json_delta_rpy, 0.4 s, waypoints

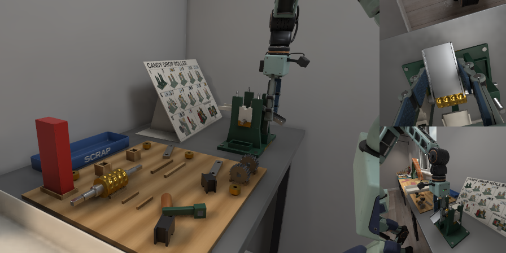R 335 -334 120, 0 -1 -100, 0 100 -1, 55. Base. Camera 150 548 312, 47 -84 -28, -87 -49 3

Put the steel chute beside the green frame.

{"arm": {"position": {"x": -0.1, "y": 0.1, "z": -20.3}, "grip": 0.32}, "base": {"forward": -0.1, "left": -0.1, "turn_left": 0.0}}
